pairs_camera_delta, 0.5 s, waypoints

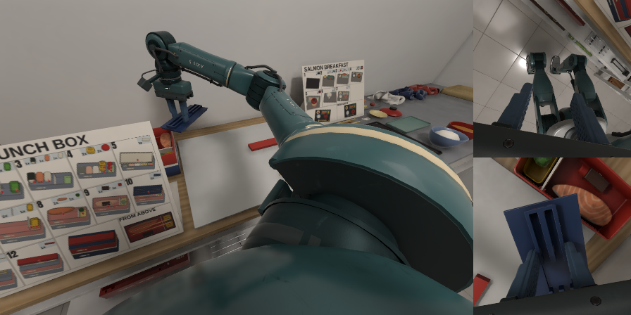R -200 -143 560, -1 74 67, -94 -24 25, 33. L -343 245 61, 19 58 79, 67 -67 33, 50. Base. Head -53 42. Camera 444, 0 -74 -67

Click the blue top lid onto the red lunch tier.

R: position x=-18 y=+44 z=-30 rotation rx=-0.1 ry=-30.4 rz=-27.3 grip=-33 | L: position x=+0 y=+0 z=+0 | base forward=+0 left=+0 turn_left=+0.0
